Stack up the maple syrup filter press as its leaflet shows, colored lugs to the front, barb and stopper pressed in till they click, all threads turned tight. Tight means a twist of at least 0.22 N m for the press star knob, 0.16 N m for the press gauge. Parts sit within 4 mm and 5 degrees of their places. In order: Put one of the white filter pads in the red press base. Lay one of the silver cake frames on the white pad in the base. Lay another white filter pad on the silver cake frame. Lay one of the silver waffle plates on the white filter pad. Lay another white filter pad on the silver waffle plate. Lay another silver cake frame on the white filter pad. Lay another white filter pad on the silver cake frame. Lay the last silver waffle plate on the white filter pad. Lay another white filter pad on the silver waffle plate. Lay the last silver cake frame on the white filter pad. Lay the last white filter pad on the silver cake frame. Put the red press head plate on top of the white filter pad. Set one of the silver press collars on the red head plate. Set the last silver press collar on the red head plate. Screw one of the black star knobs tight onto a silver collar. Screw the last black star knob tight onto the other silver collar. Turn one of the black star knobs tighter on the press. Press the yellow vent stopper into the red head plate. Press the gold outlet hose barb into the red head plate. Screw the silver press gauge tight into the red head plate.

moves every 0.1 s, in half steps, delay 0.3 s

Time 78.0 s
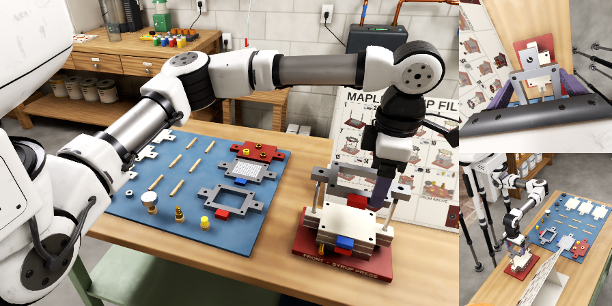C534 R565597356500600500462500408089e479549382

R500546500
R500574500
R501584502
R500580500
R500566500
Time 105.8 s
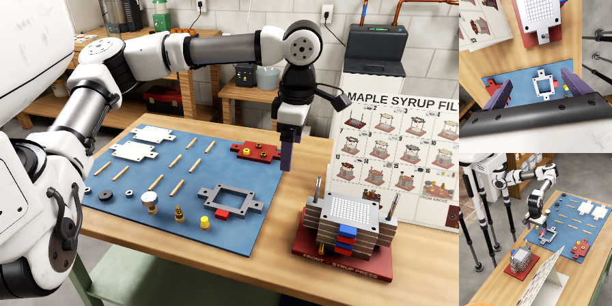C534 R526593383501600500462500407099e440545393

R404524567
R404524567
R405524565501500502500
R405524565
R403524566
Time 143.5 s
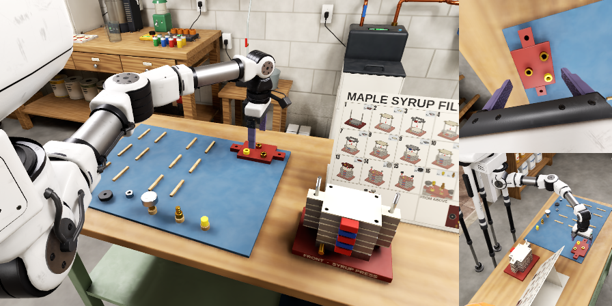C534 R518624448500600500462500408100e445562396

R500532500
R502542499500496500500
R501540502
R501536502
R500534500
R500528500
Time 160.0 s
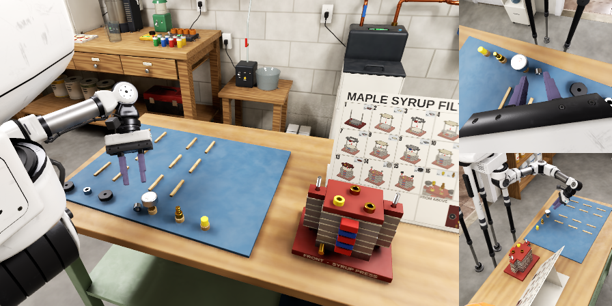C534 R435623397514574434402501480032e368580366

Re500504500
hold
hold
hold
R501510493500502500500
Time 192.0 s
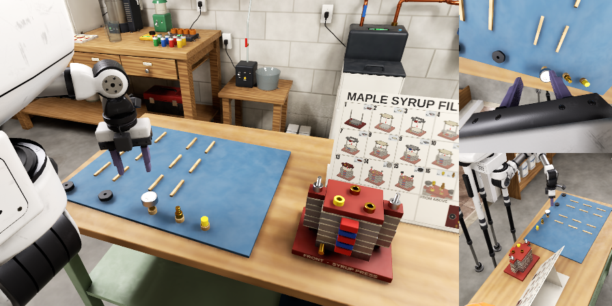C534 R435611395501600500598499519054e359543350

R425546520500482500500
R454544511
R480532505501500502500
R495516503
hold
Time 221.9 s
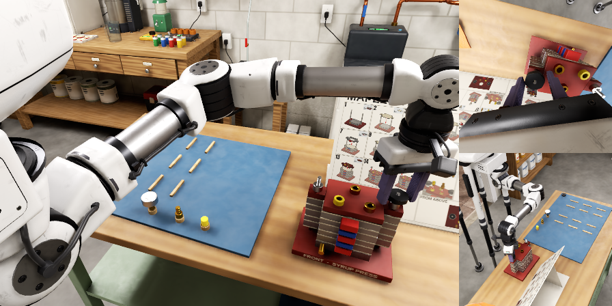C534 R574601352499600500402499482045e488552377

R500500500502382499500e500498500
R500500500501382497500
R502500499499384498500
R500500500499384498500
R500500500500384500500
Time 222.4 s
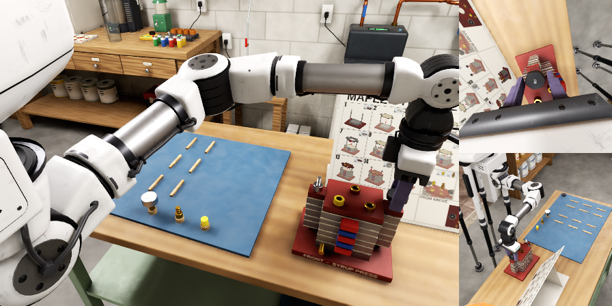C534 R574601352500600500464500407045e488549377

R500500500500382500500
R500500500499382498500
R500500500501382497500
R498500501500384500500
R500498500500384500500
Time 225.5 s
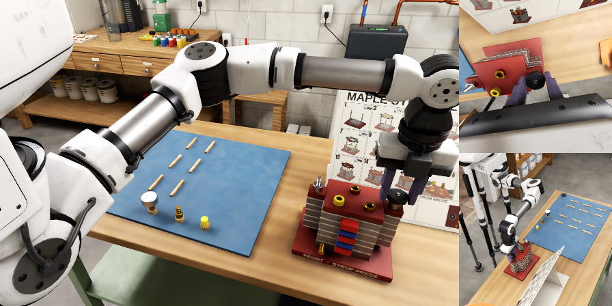C534 R574601352501600500591499459037e487544376

R497500499502616504500
R497502499501616502500
R497502499501618502500
R497502499503618501500
R497502499503618501500
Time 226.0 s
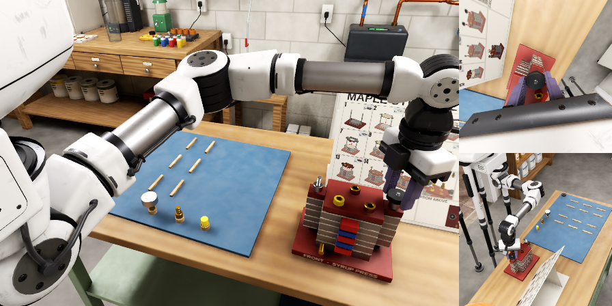C534 R574601352500600499513499401037e487548377

R498502501503616501500
R498502501501618502500
R500502500501618502500
R500502500501618502500
R500502500501616502500
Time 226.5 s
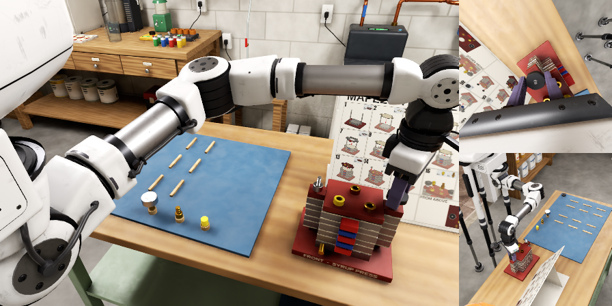C534 R574601352500600499422500437037e488550377

R500502500501616502500
R500502500501616502500
R500502500501618502500e504512498
R500502500501618502500
R501502502503618501500
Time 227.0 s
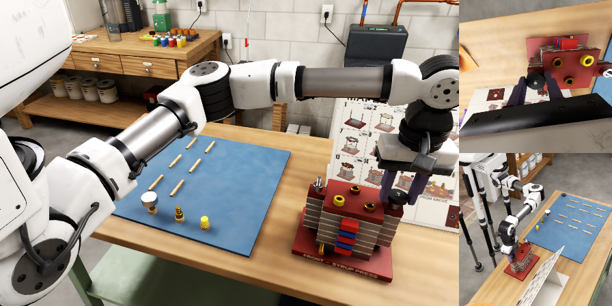C534 R574601352500600499406500533037e488553377

R500502500503618501500
R502502499503616501500
R502502499503588501500
R502502499503546501500
hold
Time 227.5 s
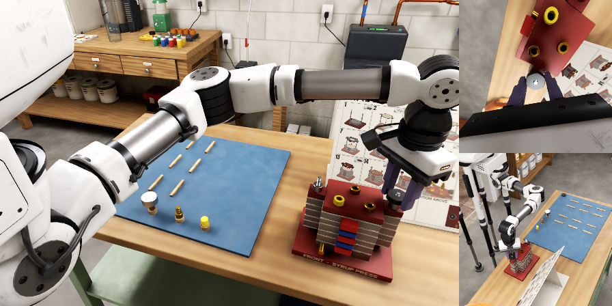C534 R574601352501600499479501598037e488555377

hold
R502502499502500499517
hold
hold
hold
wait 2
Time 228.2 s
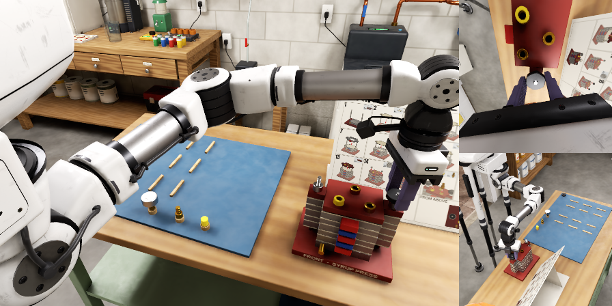C534 R574601352500600499509501600037e488555377

hold
R498484501
R496464502500498500500
R473450508500488500500
R440452517500474500500
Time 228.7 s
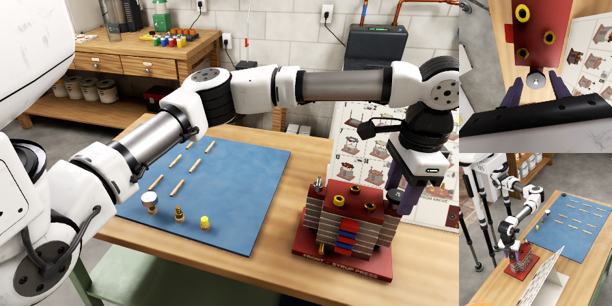C534 R574601352500600500509500600054e488555377

R408468530500454500500
R393486535500436500500e396468551
R385498537500424500500e385466547
R382504536498420501500e382474540
R382508536498420501500
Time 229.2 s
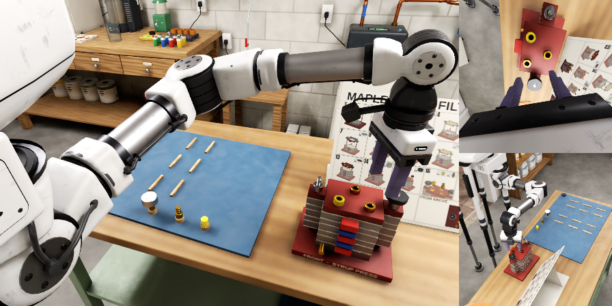C534 R564592355501600500492500600054e479550382

R383512537498420501500
R385512537498420501500
R384514535498420501500
R384516535500422500500
R385520537500422500500
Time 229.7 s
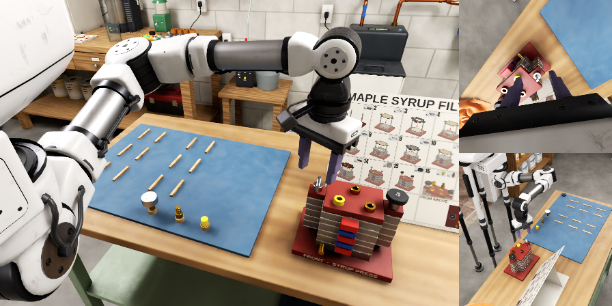C534 R535593364501600501432500573054e450545392

R385520537498422501500
R384520535498422501500
R384520535498422501500
R384520535500420500500e378514458
R386520536500420500500
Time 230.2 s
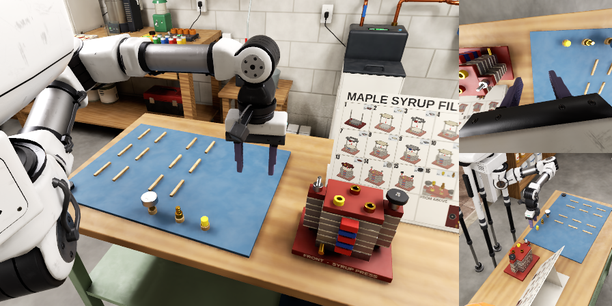C534 R506597373500600500401500513054e418543391

R386520536501422502500
R384520535499422503500
R384520535500422500500
R384520535500422500500
R384520535500422500500
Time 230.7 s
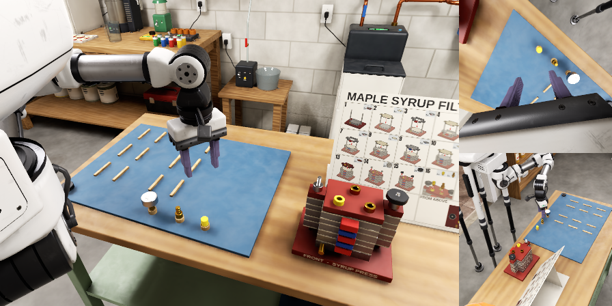C534 R477602382500600500415500447054e387546380

R384520535500422500500
R384520535501422502500
R384520535501422502500
R386518534501422502500
R386520534500422500500
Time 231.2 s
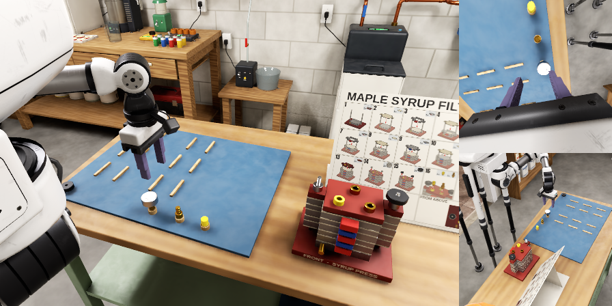C534 R448607391501600500468500405054e364547358

R386520534500424500500
R384520535500424500500
R386518534501422502500
R386520534501422502500
R386520534501422502500
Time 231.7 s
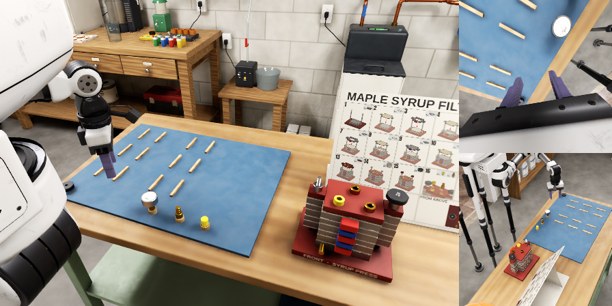C534 R419612399501600500535499406054e352548339

R392524533500438500500
R401532529500460500500
R426538521501482502500
R456540514
R483530506
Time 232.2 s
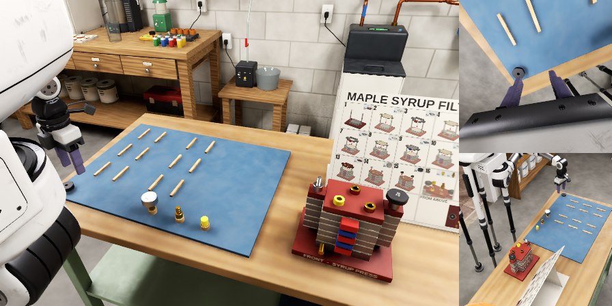C534 R389618409501600499587499450054e348550329

hold
hold
R500500500
hold
hold
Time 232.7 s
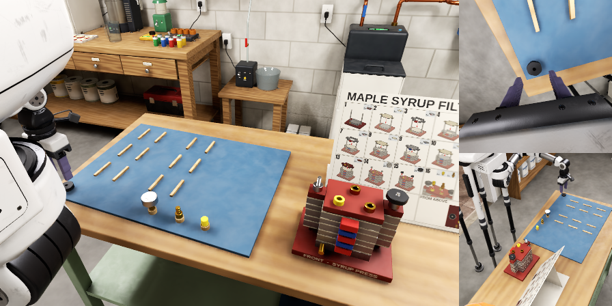C534 R380625411500600500589500454054e348553328

R500504500
R501520502
R502540504
R502548504
R499544503
R499538503
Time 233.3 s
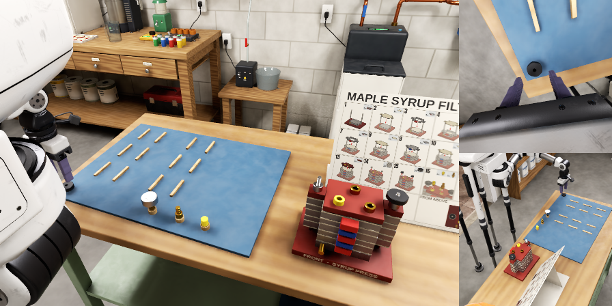C534 R380628411500600500589500454054e348554329

R500532500
R500520500
hold
hold
R500500500
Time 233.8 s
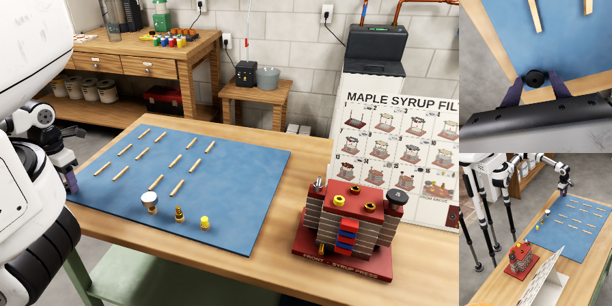C534 R381638412500600500589500454054e348559330

hold
R500500500500500500470
hold
hold
hold
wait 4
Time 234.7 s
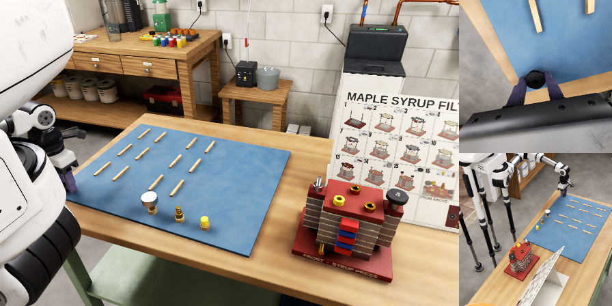C534 R380638412500600500589500454037e348560331

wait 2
R500478500
R502454499e499486494
R512426497e501472493
R527414492e504458494
R555420485500494500500
R580436478500486500500
R600456473500480500500
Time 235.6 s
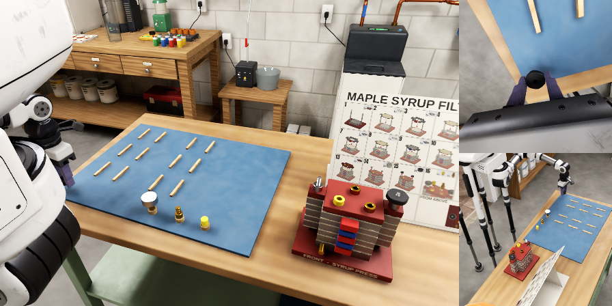C534 R381630412500600500589500454037e348557329

R608466471499476498500
R610472470501474497500
R610472470501474497500
R607470469500474500500
R607470469500474500500
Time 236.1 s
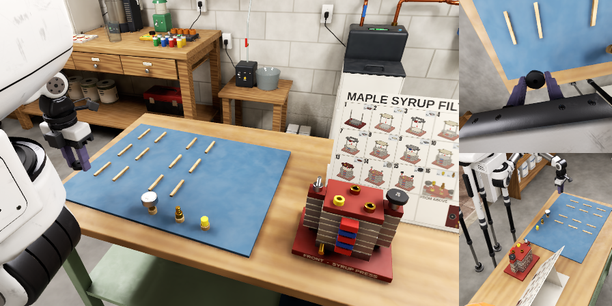C534 R401615406500600500594500466037e350546332

R610470470499474498500e534472555
R610472470499474498500e532500564
R610472470499474498500e539500568
R609472469500474500500e546490569
R609470469502474499500e555494574
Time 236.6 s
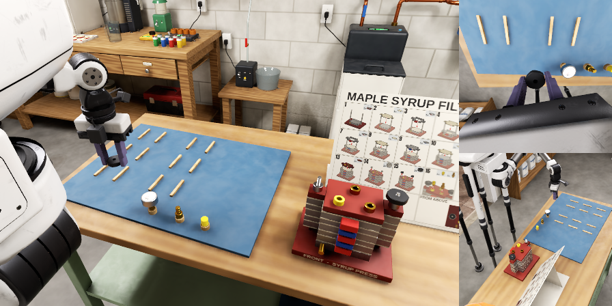C534 R428607398500600500599500488037e357538343

R609470469502474499500e562494575
R609472469499474498500e570500578
R608470471499474498500e578498576
R609470469499474498500e586492570
R609472469500474500500e595500570
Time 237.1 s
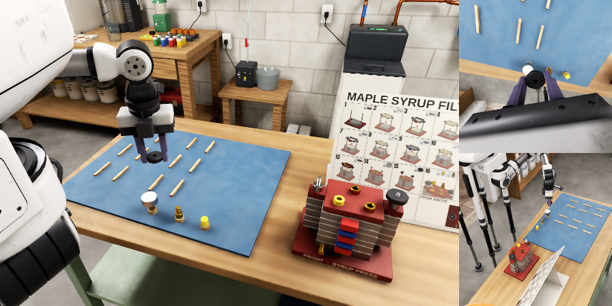C534 R455600390500600501599500511037e370537362

R611476468502474499500e600494563
R611480468501474497500e607502558
R611482468499474498500e608502551
R611486468499474498500e614496539
R612490470500474500500e617498533
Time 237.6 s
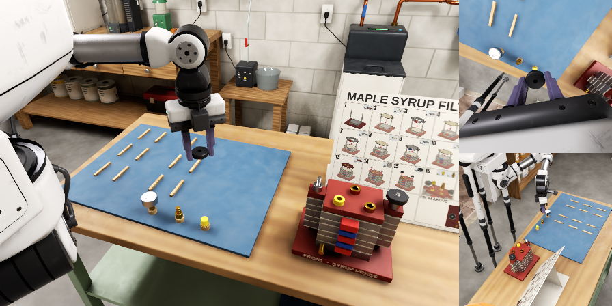C534 R482593383500600500595500533037e393536380

R611494468502474499500e619508528
R613498467501474497500e618508520
R611500468501474497500e615494505
R605500470499476498500
R595502471500478500500
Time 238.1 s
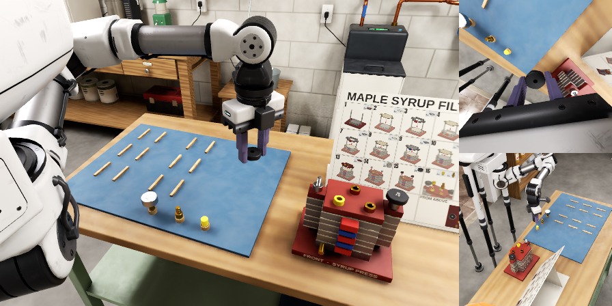C534 R510590375499600500585501553037e422536390

R577506477502484499500
R559512484501492497500
R538522491
R522528496
R512520497500500500500
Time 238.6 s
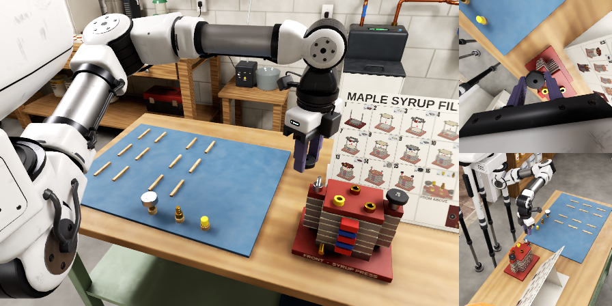C534 R535591367499600500573501569037e448534389

hold
hold
hold
hold
R500504500
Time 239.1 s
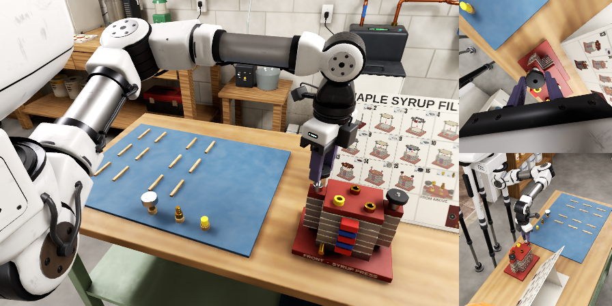C534 R541595366500600500572500570037e454536389

R500508500
R500510500
R500508500
R500506500
R500506500
hold
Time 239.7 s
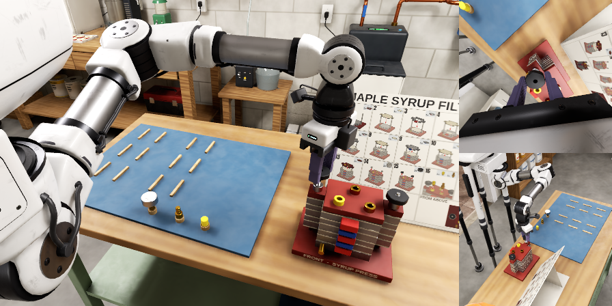C534 R541596366500600500572500570037e454537389

hold
hold
R500508500
R500516500
R500518500
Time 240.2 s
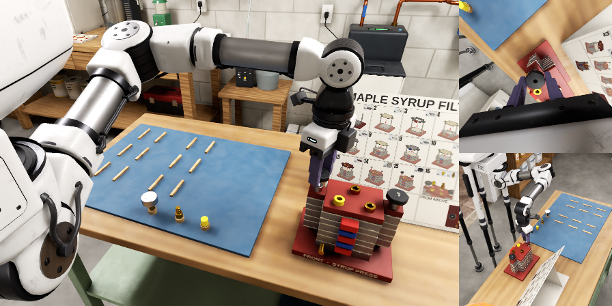C534 R541597366500600500572500570037e454537389

R500512500500506500500
R500506500500544500500
R497506499500586500500e500528509
R497506499500610500500
R497506499501616502500
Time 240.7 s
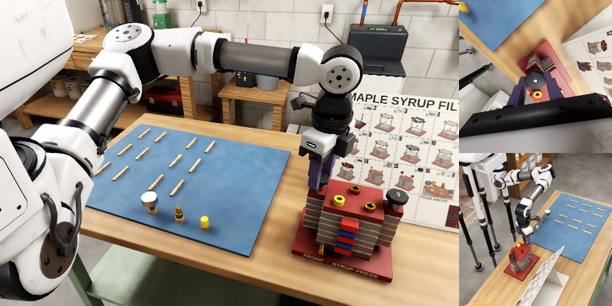C534 R541600366500600500574500567037e454538389

R497506499501616502500
R497506499501616502500
R497506499499616503500e503534507
R497506499499616503500
R497506499501618502500
